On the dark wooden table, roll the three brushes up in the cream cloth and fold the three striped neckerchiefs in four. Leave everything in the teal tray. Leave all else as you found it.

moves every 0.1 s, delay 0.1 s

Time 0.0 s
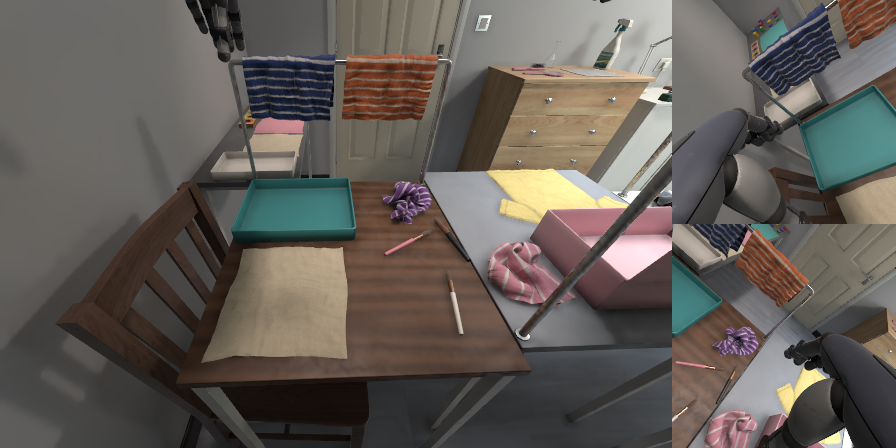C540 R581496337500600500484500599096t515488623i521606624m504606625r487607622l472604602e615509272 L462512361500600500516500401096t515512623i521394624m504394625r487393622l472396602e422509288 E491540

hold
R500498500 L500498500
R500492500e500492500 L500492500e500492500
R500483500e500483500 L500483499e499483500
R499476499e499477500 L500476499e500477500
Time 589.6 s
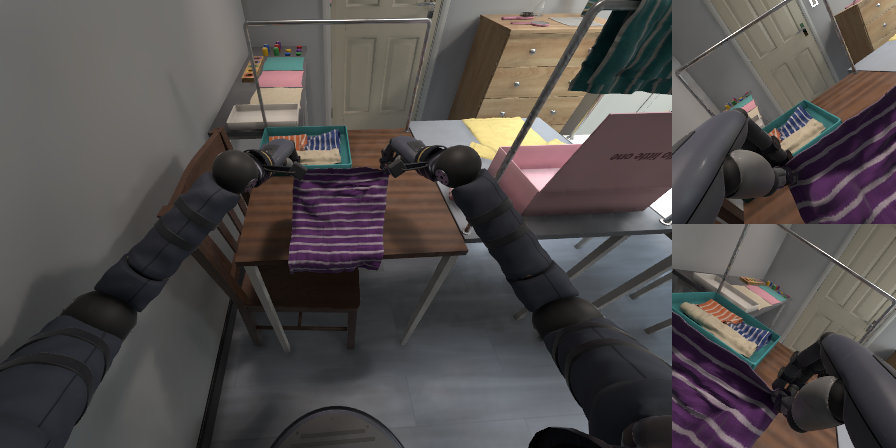C548 R531601385475588540479455587000t516544622i520557624m504554624r488553622l473555610e593607289 L475601382522589541486544411000t514458626i521449626m504451626r487453621l473451610e408601288 E496548

R500519518501500501500 L499520518501500499500
R499519518502500501500 L499519518502500499500
R499520518 L499519518
R500520518501501500500 L499519518
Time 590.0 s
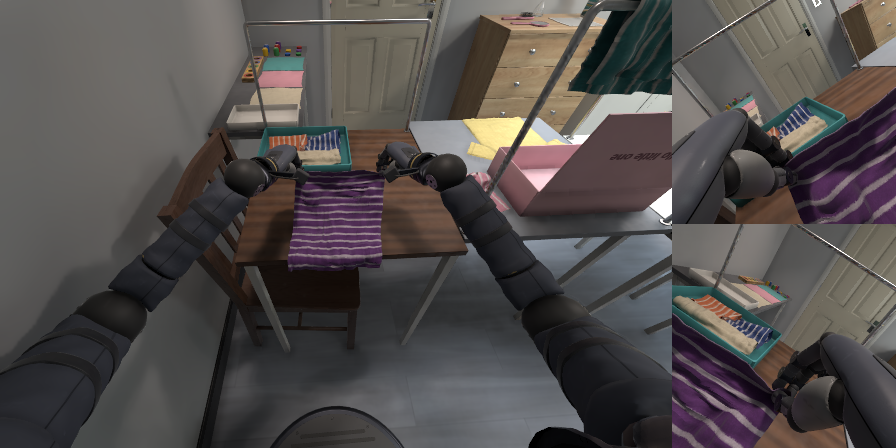C548 R531609393474587541480454586000t516544622i520557624m504554624r488553622l473555610e590608289 L475609390523587543487546412000t514458626i521449626m504451626r487453621l473451610e411602288 E496548

R500519518 L499519518501500500500
R499518518502500500500 L499519518502500500500
R499516517 L499516517
R500514516501501501500 L499514516501499500500
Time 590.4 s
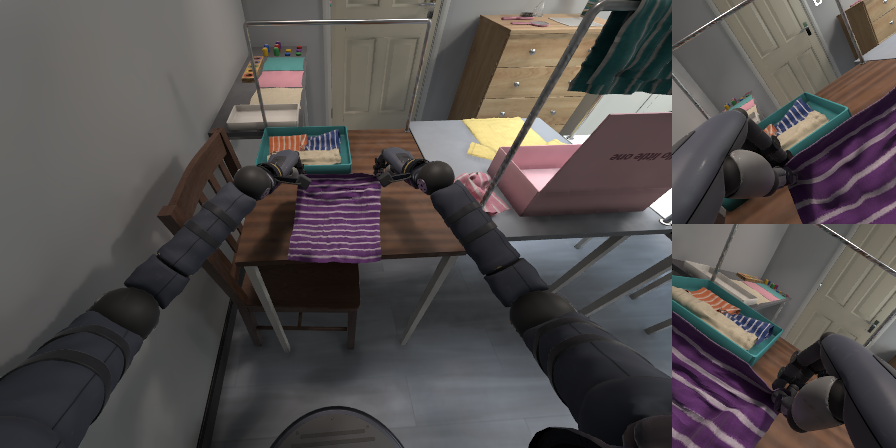C548 R530617401474587542480452585000t516544622i520557624m504554624r488553622l473555610e586608291 L475617398523587544487548413000t514458626i521449626m504451626r487453621l473451610e416603290 E496548

R500513515 L500513515
R499513515501500500500 L499513514501500500500
R500513515 L499512515
R500512514501500500500 L499512515501500499500
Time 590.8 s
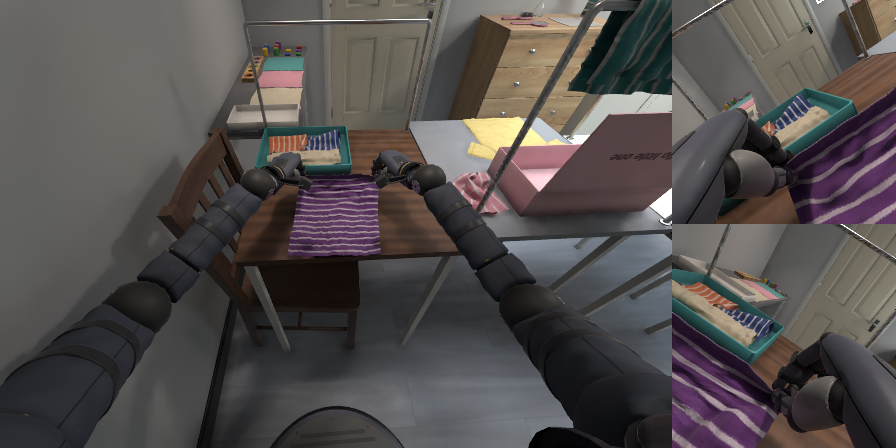C548 R530623407474586543480451585000t516544622i520557624m504554624r488553622l473555610e582608294 L475623405523586545487549414000t514458626i521449626m504451626r487453621l473451610e420602293 E496548

R500508514 L499509514
R500505514 L499505514
R499503514 L499502514
R499504514 L499503514
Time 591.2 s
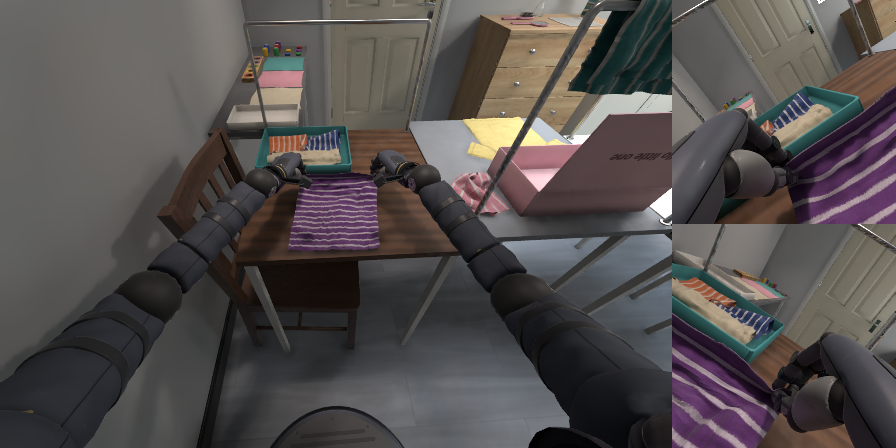C548 R530627414474586544480451585000t516544622i520557624m504554624r488553622l473555610e579605298 L474627412523586546488549414000t514458626i521449626m504451626r487453621l473451610e424599296 E496548

R500504514 L499504514
R500503513 L500504513
R500501508 L500502508
hold
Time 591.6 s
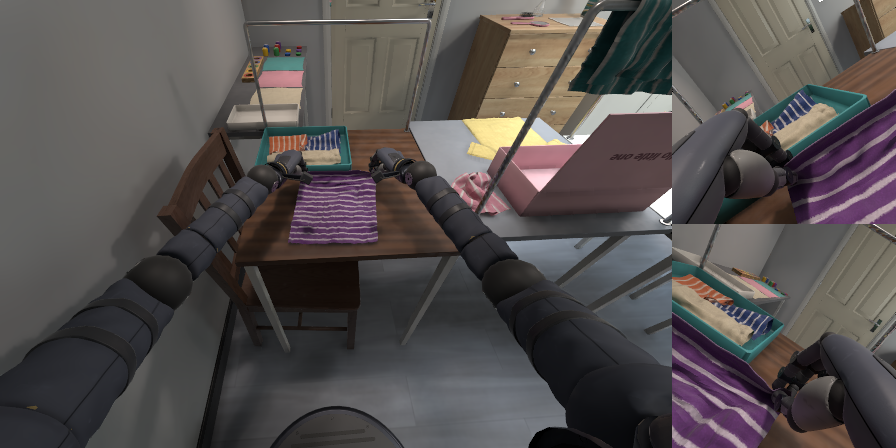C548 R530628419474586544480451585000t516544622i520557624m504554624r488553622l473555610e575601302 L474628417523586546488549414000t514458626i521449626m504451626r487453621l473451610e429595300 E496548

hold
hold
hold
R499493489 L499493489
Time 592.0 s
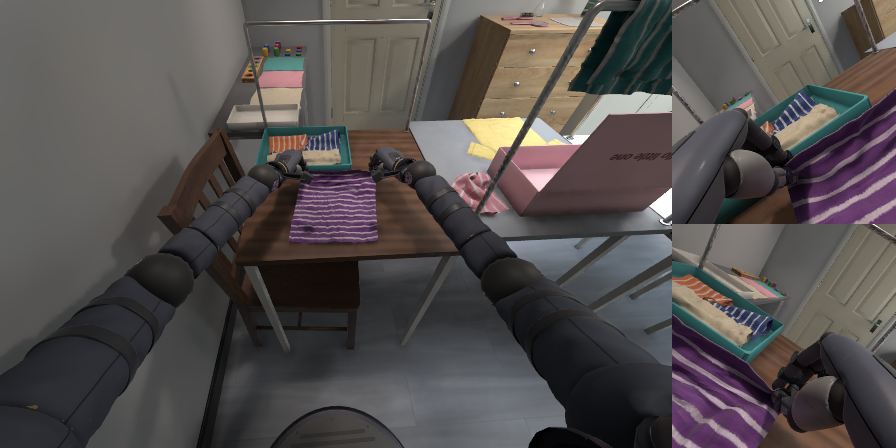C548 R530628420474586544481451585000t516544622i520557624m504554624r488553622l473555610e575601303 L474628418523586546488549414000t514458626i521449626m504451626r487453621l473451610e430594301 E496548

R499486477 L498485477
R499481471 L498481471
R499482472 L498482471e477512485
R499488475 L498488474500500500500e480510486
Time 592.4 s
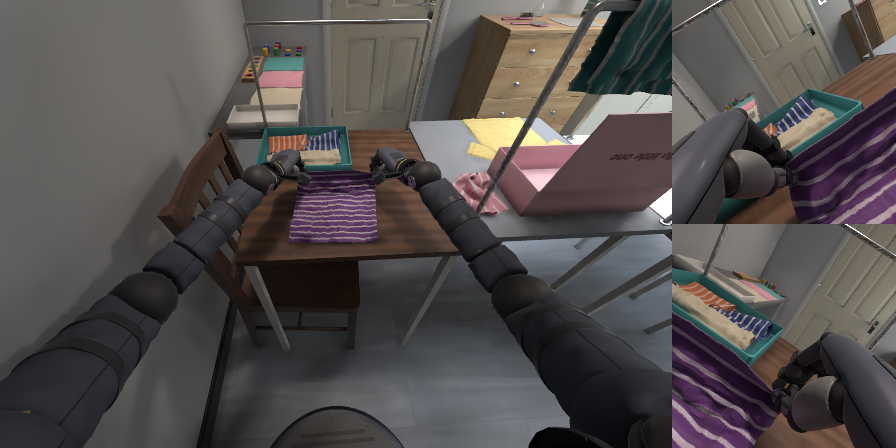C548 R529622410474586544481450585000t516544622i520557624m504554624r488553622l473555610e579605298 L474622408523586546488550414000t514458626i521449626m504451626r487453621l473451610e423599296 E496548

R499494477500500501500 L499494477500500500500e484510486
R498495477 L499496478501500500500
R498495476501500500500 L498496477
R498495476 L498495477
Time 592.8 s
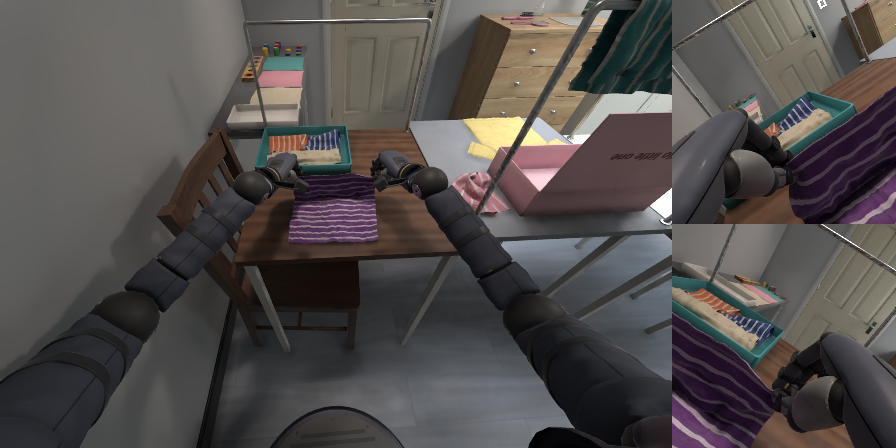C548 R529619400473585545481450584000t516544622i520557624m504554624r488553622l473555610e584610291 L473619398523585547488551415000t514458626i521449626m504451626r487453621l473451610e416604289 E496548

R498497476501500500500 L498496477501500500500
R498501476501500501500 L498501477
R499506476501500501500 L498506477502500499500
R499508476502500501500 L498507478
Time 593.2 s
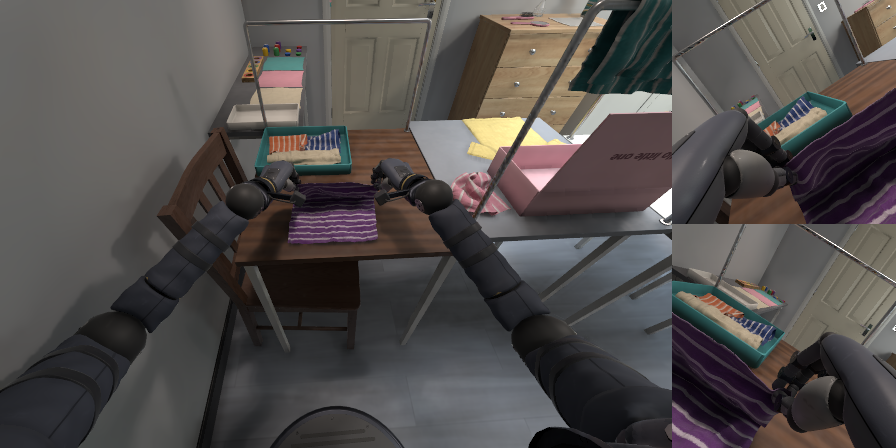C548 R528618389473584547482448584000t516544622i520557624m504554624r488553622l473555610e587615284 L472618388523584548488552415000t514458626i521449626m504451626r487453621l473451610e411608282 E496548

R498508477 L498508477502500499500
R498508477502500500500e505510479 L498508477502500500500
R498508477503500500500e505510478 L498509477502500500500
R499510479503501501500e503510478 L499509480503499499500
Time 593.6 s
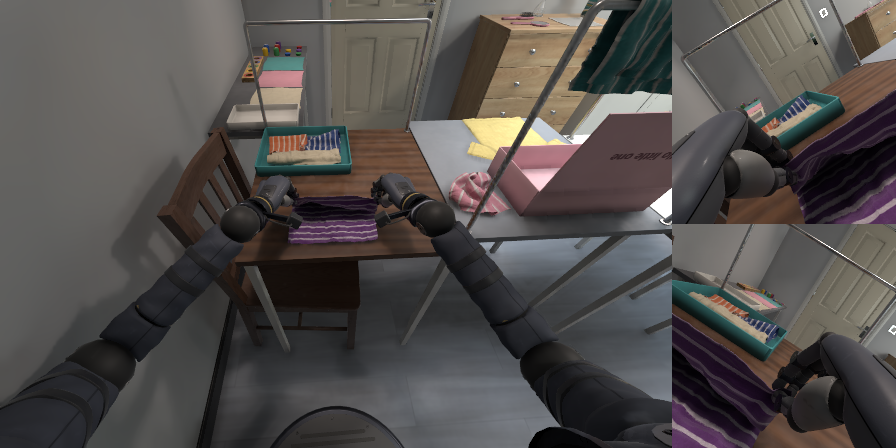C548 R527622379473583549482445582000t516544622i520557624m504554624r488553622l473555610e589620274 L471622378523583551489555417000t514458626i521449626m504451626r487453621l473451610e408614273 E496548

R499512482502501501500e500510478 L499512483503499499500
R500513484502500501500 L500513485503500499500
R500513485503500501500 L499513485503500500500
R499512484503500501500 L499513484503500500500
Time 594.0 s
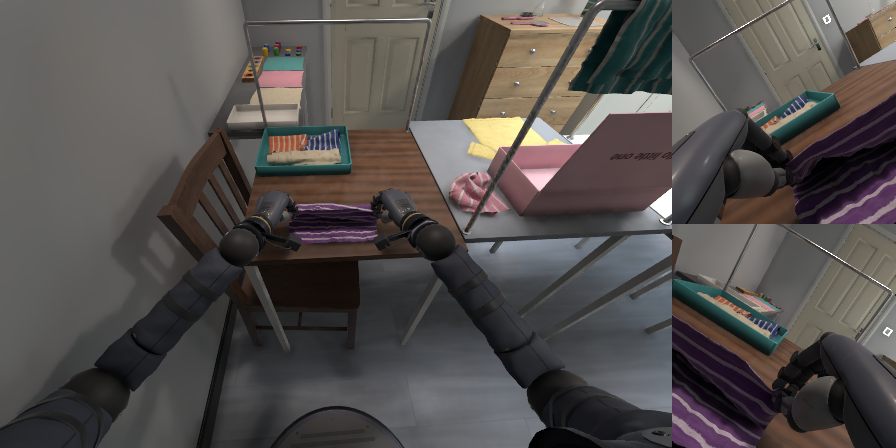C548 R527627372472580553484442580000t516544622i520557624m504554624r488553622l473555610e589624265 L471627371524580555490558419000t514458626i521449626m504451626r487453621l473451610e407619264 E496548

R499512484503500501500 L499512485503500499500e500508481
R500511488 L500511488e500507484
R500510492502501500500 L500509492501499499500e502506488
R500509494 L500509493502499500500
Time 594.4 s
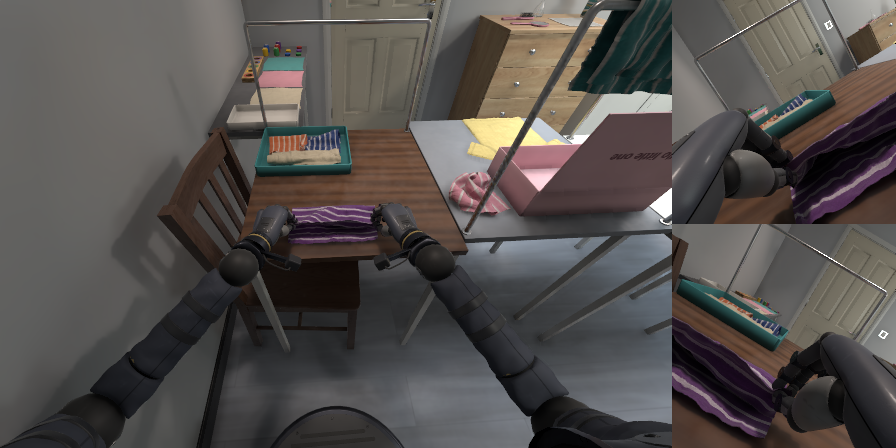C548 R527631366471578556485439577000t516544622i520557624m504554624r488553622l473555610e588627256 L471632365525578558491561421000t514458626i521449626m504451626r487453621l473451610e407623256 E496548

R500509493501500501500 L500509493502500500500
R500508493502500501500 L500509493
R500508493 L500508494501500500500
R500505496 L500505496
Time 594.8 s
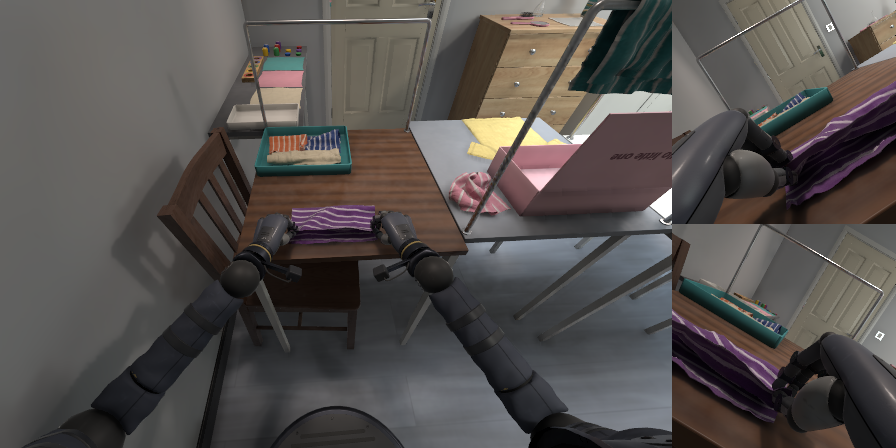C548 R527635363471576558486437576000t516544622i520557624m504554624r488553622l473555610e586629251 L471635362525576560491563423000t514458626i521449626m504451626r487453621l473451610e409625252 E496548

hold
hold
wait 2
R500499500501500500500 L500499500501500499500t502483494i499510496m500505497l500499500
R500498500t501505499 L500498500t502490497i499506498m500502498r500498501l499496500
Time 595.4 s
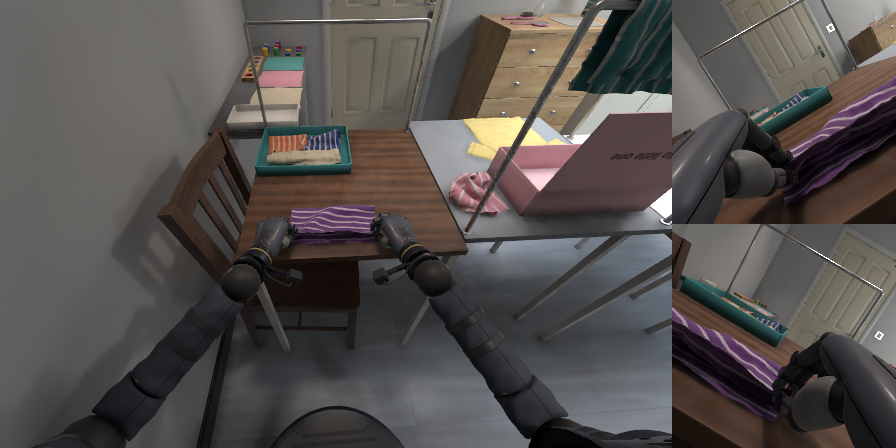C548 R527636363471576558486437576000t516544622i520557624m504554624r488553622l473555610e586629249 L471636362524576560491563423000t514458626i521449626m504451626r487453621l473451610e409626250 E496548

R500498500501500501500t500501500i500497500m500501501r500502500l500502500 L501498499502500500500t501503499i500493501m500492499r500492500l499490500
R500498500502500501500t500493501i500501500m500505501r500506500l500506500 L501498499502499500500t501501499i499498499m501496499r500494500l500494500
R500499499t500488502i500504500m500506501r500508500l499508500 L501499499t501510498i499492498m501488499r500489500l500491500
R500498499501501500500t500488502m500506501r500507500l500506500 L501498499501500499500t501503499i500494499m500498500r500497500l500498500
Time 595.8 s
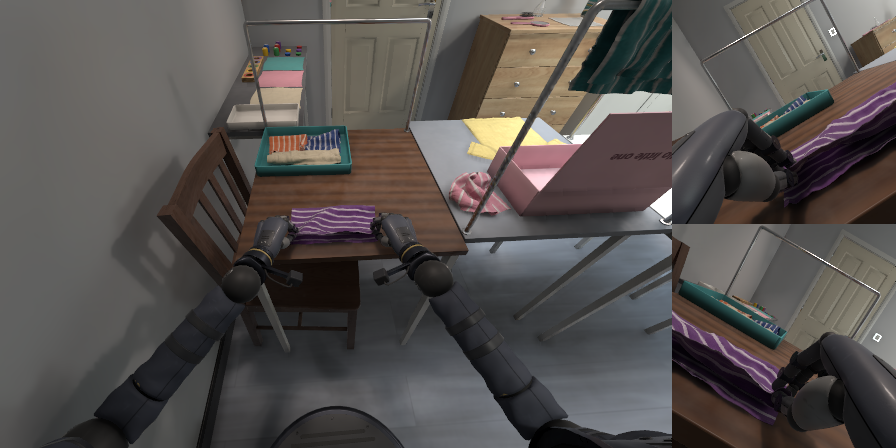C548 R527635363470575560486435575000t515543622i521557625m504556624r488555622l473557610e585630248 L471635362525574562492565425000t514460625i521447626m504446625r487447621l472444609e411627248 E496548

R500498496t500491502i501506501m500505501r500506500l500506500 L500498496t501510499i500488497m500492500r500491500l500494500
R501499493501500500500t500494501i500505501m500505501r500505500l500505500 L499498493t500504500i501494500m500498500r500496500l500495500
R502499492m500504500r500504500l500504500 L499498492t500507500i500493500m500493500r500492500l500493500
R502498493500500500500t500497500i500503500m500503500r500503500l500503500 L499498492i500496501m500495500r500494500l500493500
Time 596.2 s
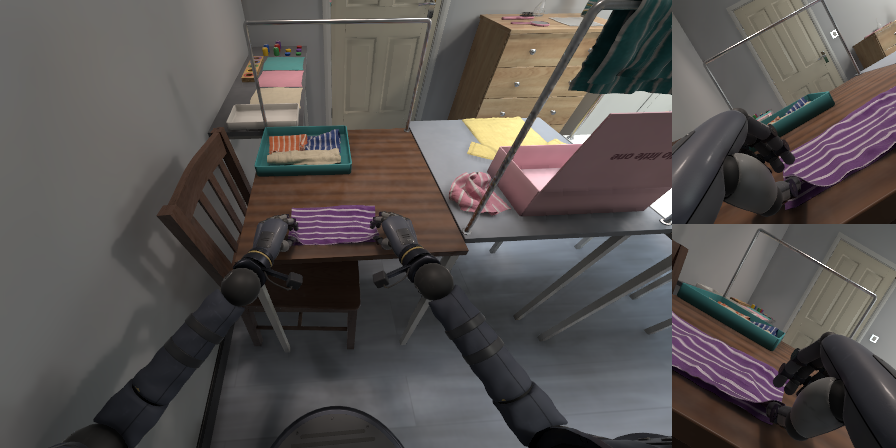C548 R527635361471574561487434574018t515531624i521563625m504563625r488564622l473566610e585630246 L471634360525574563493566425015t515468624i521438624m504439625r487439621l472438610e411627247 E496548

R502497493498500500500t500496500i500503500m500503500r500503500l500504500 L499498492498500501500t500505500i500495500m500494500r500494500l500494500
R501496491496499499500i500503500m500503500r500503500 L499496491497500501500t500504500m500496500r500496500l500495500
R501496490495499498500t500495500i500504500m500504500r500504500l500504500 L499496490496501501500t500505500i500496500m500496500r500496500l500495500
R502496491496499499500 L499496490496501501500
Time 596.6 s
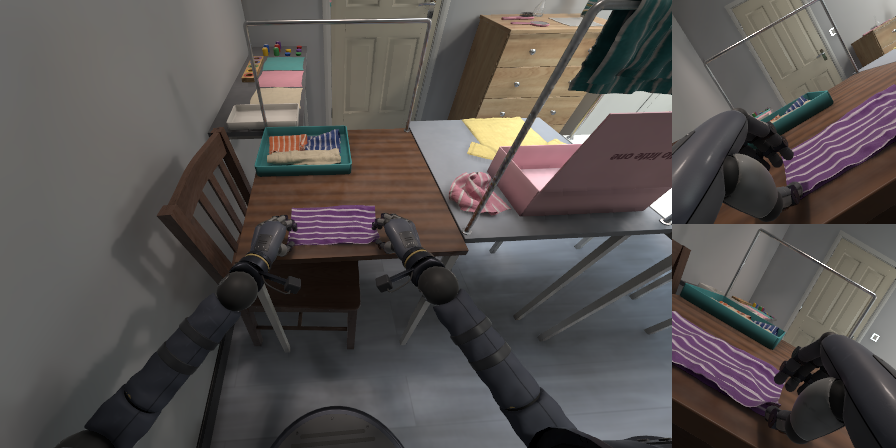C548 R528633358471575559486436575026t515527624i521567625m504567625r488568622l473570610e587629245 L471633356525575561492564424026t515473624i521432625m504433625r487432621l472430610e409627245 E496548

R501498495 L499497493497501501500
R500500498499500500500t500499500
hold
hold
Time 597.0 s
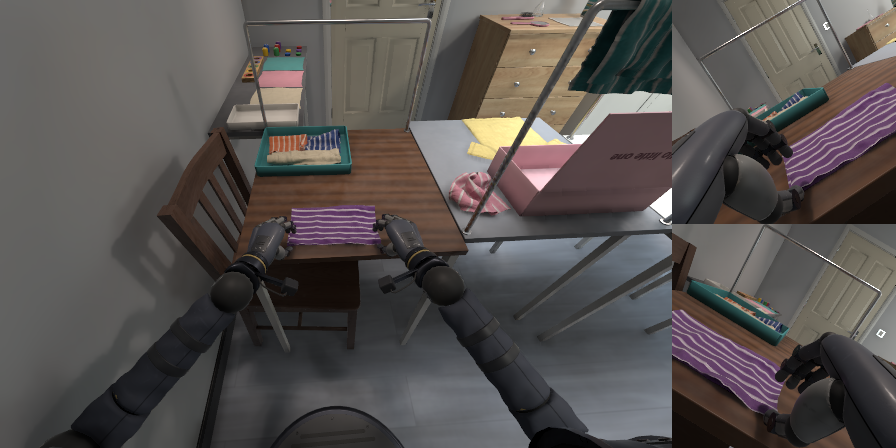C548 R528633355471578556485439578032t515523624i521570625m504570625r488571622l473572610e590628245 L470632353524578557491561421032t515477624i521430625m504430625r487429621l473427610e405625245 E496548

R497498505496505499500t500499500i500502500m500502500r500502500l500502500 L502499505500502501500m500499500
R495497509491510499500t500497500i500503500m500503500r500503500l500504500 L503497511499505502500i500499500r500499500
R493497511490512499500i500503500r500503500 L503496513499506503500
R493498511490513499500t500496500i500503500m500503500r500503500l500503500 L502497513499506503500t500501500m500499500l500499500
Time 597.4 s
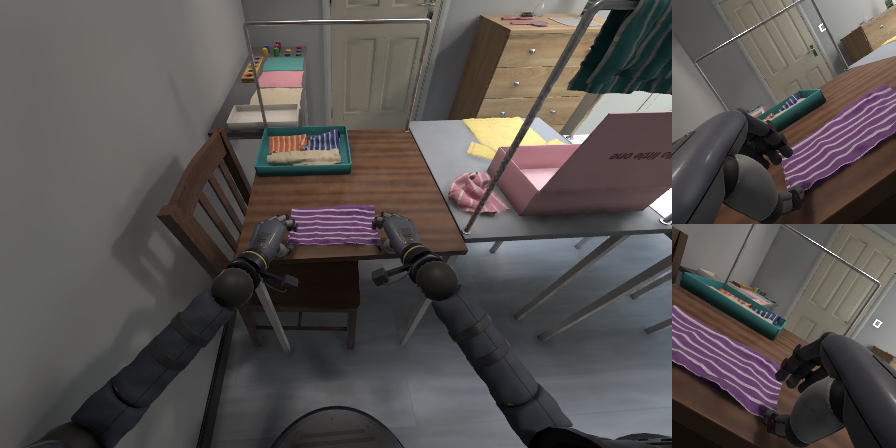C548 R527632357476582552490444582035t515522624i521572625m504572625r488572622l473574610e583631248 L471632356525579556487560421032t515477624i521430625m504429625r487429621l473427610e404623249 E496548

R493497510489513499500 L503496512499506503500
R493497510489512498500t500497500i500503500m500503500r500503500l500503500e474500527 L503496512499506502500i500499500m500499500r500499500l500499500
R493497511490512498500e484495531 L503496512499506502500
R494497511490513499500t500497500i500503500m500503500r500503500l500503500e487493532 L503496512499506503500t500501500m500499500l500499500
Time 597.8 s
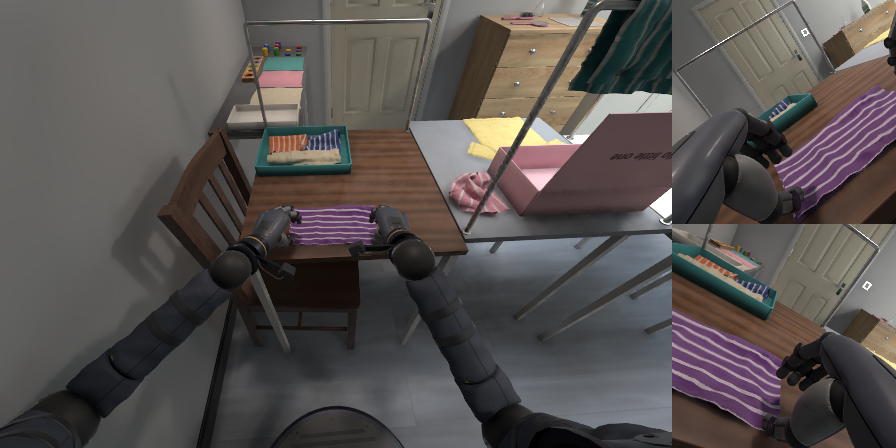C548 R524632361486589542505458591041t515519624i521575625m504575626r488575622l473578610e570633257 L473630361527581553477559422034t515478624i521429625m504429625r487428621l473426610e400618258 E496548

R494498511490513499500e486491533 L503496512499506503500
R494497511490512498500t500497500i500503500m500503500r500503500l500503500e487489534 L503496512499506503500t500502500i500499500m500499500r500499500l500499500
R494497511489512498500e488486534 L503496512498506502500
R494498511489512499500t500497500i500503500m500503500r500503500l500503500e488484534 L503496512498506502500m500499500l500499500
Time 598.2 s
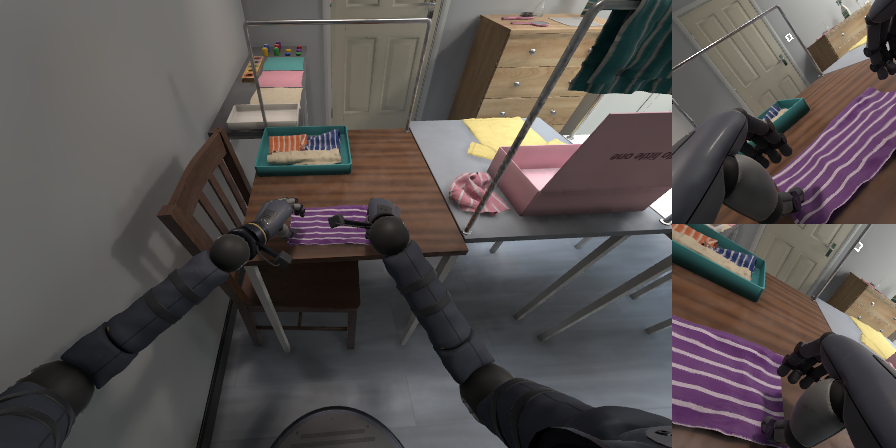C548 R522631365495595531522471593047t515516624i521578625m504578626r487578622l473581610e564629271 L474629366528583549468556424036t515478624i521428625m504428625r487427621l473425610e397611266 E496548

R494498511490512499500e488483532 L503496512499507503500
R494497511490512499500t500497500i500503500m500503500r500503500l500503500e486481531 L503497512499506503500i500499500m500499500r500499500l500499500
R494497511490512499500t500497500e481481527 L503496512499506503500
R495498511490512499500t500497500i500503500m500503500r500503500l500502500 L504496511499506502500t500501500i500499500m500499500l500499500
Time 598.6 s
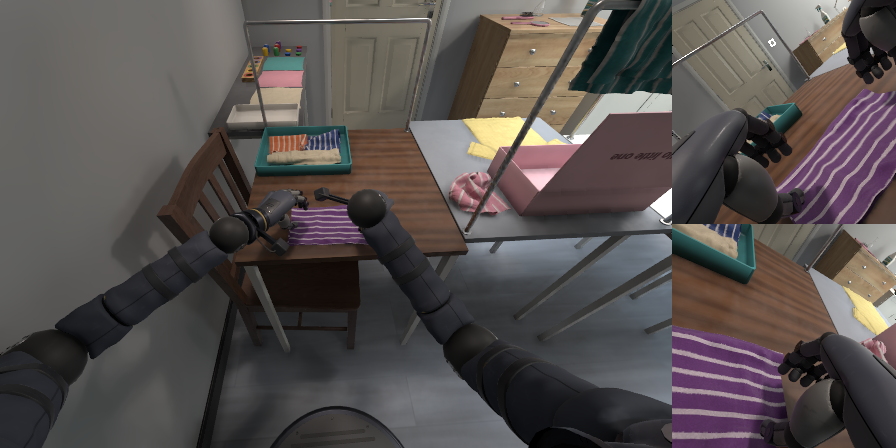C548 R520630370500599516539485591053t515513624i521581625m504581626r487581622l473584610e558621285 L475628371529585545459553426038t515479624i521427625m504427625r487426621l473424610e395603274 E496548

R495498511490512499500t500497500l500502500 L504496512499506502500
R495500510490512499500i500502500r500502500 L503499511499506502500
R496513506494507499500 L501511507500504502500
R499525502 L500524502
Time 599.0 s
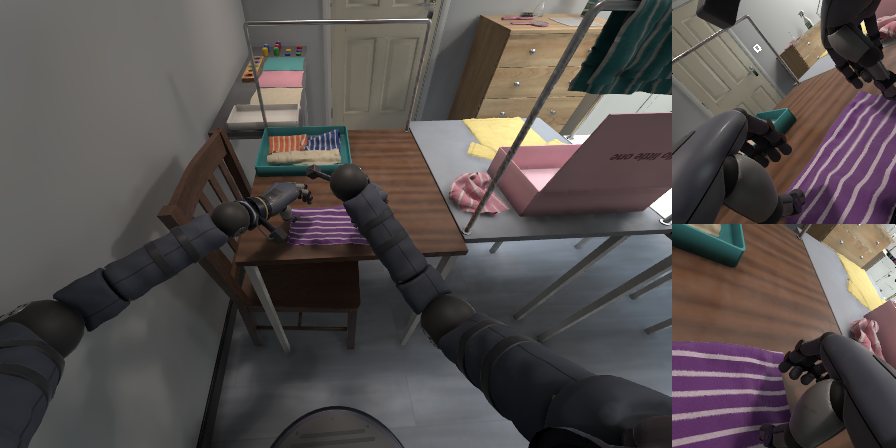C548 R518630374503600500555498583059t514510624i521584625m503584626r487584622l473587610e548614294 L477627376530586541450550429039t514480624i521426625m504426625r487426622l473423610e395595282 E496548

R501522500500500500500 L501522499
R501512500 L500512500
R500506500 L500507500
R499506500 L500506500
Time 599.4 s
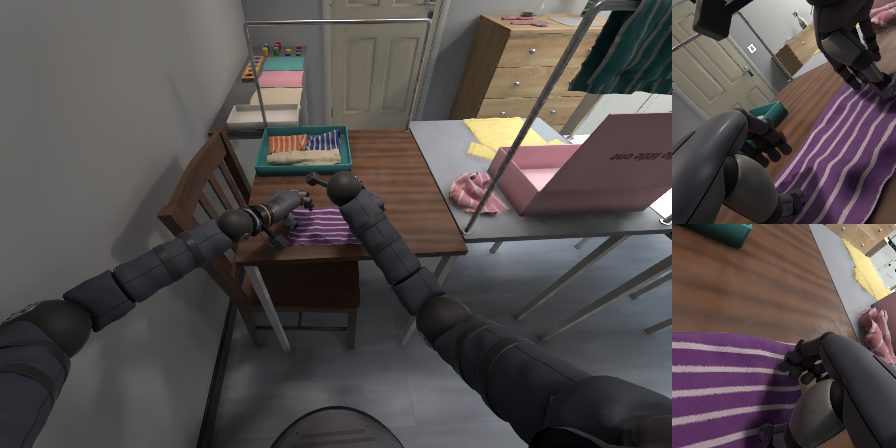C548 R517638374504600498557500582060t514509624i521584625m503584626r487585622l473587610e547615292 L477635377529587541449550430039t514480624i521426625m504426625r487426622l473423610e396597282 E496548

hold
R500501499
Rt501500500m501501500 Lt501501501
hold
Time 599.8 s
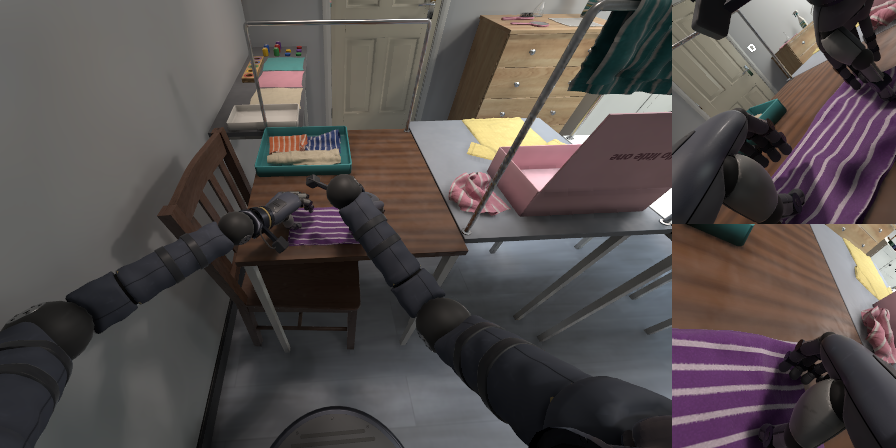C548 R517639374504600498556499583060t514509624i521584625m503584625r487585622l473587610e547616292 L477636377529587541449550430039t514480624i521426625m504426625r487426622l473423610e397598282 E496548

hold
R501501508500493500500t501500500 L502501497500499500500
R501501517500486500500 L503501495500497500500t501502500
R501501520500484500500 L504501495500497500500t501503500
R500501520500484500500 L505501495500497500500
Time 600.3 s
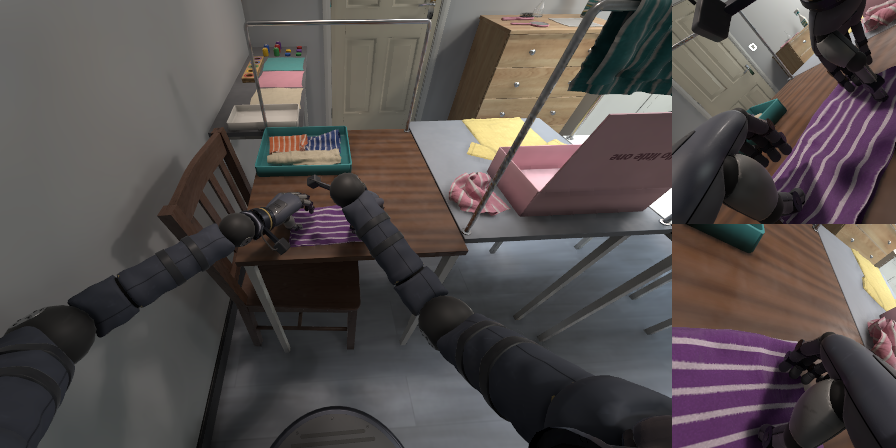C548 R518639378504600498548499588061t515509624i521584625m504584625r487585622l473587610e549615293 L477636376528587541451550429038t515479624i521426625m504426625r487426622l473423610e397600280 E496548

R499501519500483500500 L506501495500497500500
R498501519501483500500 L506501495500497500500
R498501518501483501500t500501500 L507501495500497500500t500503501
R497501517500483501500t500502500 L508501495500497500500e506509496
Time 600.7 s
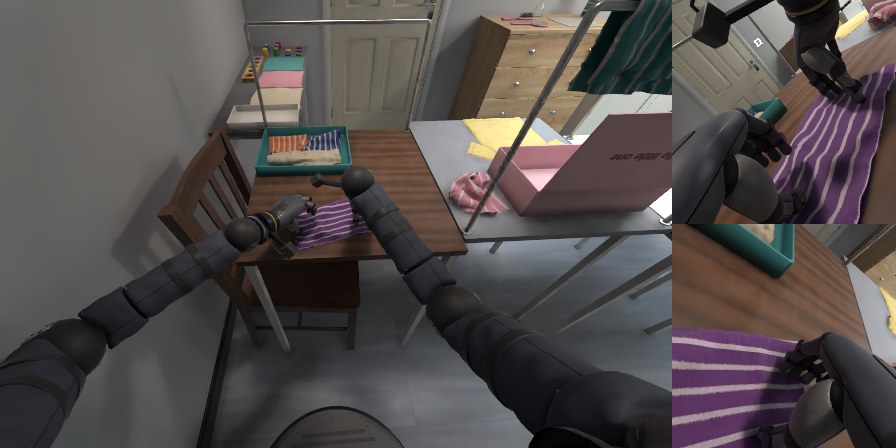C548 R517639386505600499525499597061t515508624i521584625m504584625r487585622l473587610e552612297 L480636373527587542454550427039t515480624i521426625m504426625r487426622l473423610e400605278 E496548

R497501516500484500500 L509502494500497500500
R497501514501485500500m499501500 L509502494500497500500
R498500508501490500500 L506502496t502504500
R499501503 L503501499
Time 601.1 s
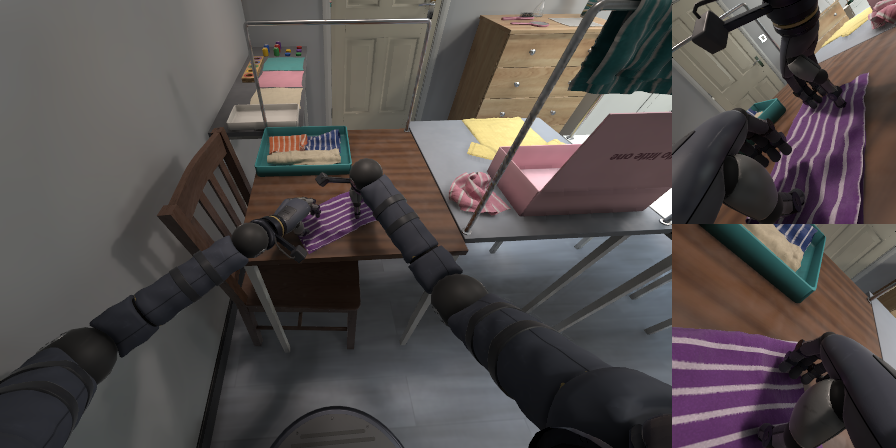C548 R516639392504600501501499600060t515509624i521584625m504584625r487585622l473587610e554608300 L483636371525587544457550425039t514480625i521426625m504426625r487426622l473423610e403609276 E496548

hold
Rm501500500
R500501501500499500500 L501502500
R498501505500493500500 L505502498500498500500
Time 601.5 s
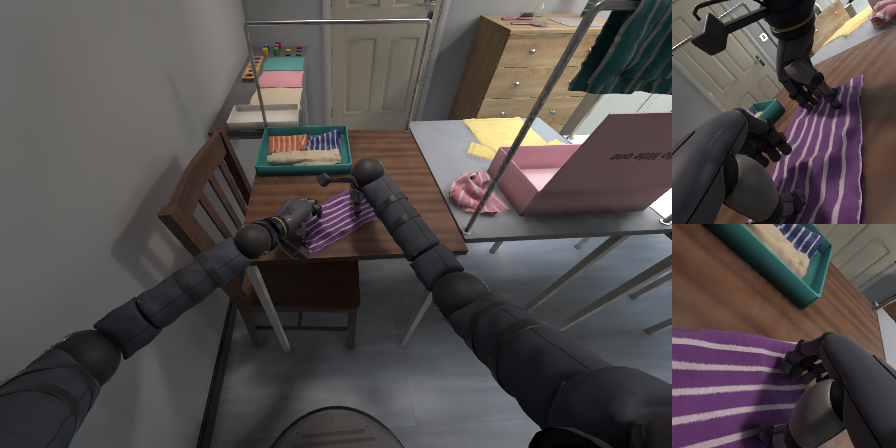C548 R515639393504600501497499600061t515509624i521584625m504585625r487585622l473587610e554608300 L484636371524587544457550425040t515481624i521426625m504426625r487426622l473423610e403610276 E496548

R496500510500487500500 L509502495500495499500
R495500511500485501500 L512502493500493499500
R495501510500484501500 L513501493500492500500
R494501508500483500500 L513501493501493500500
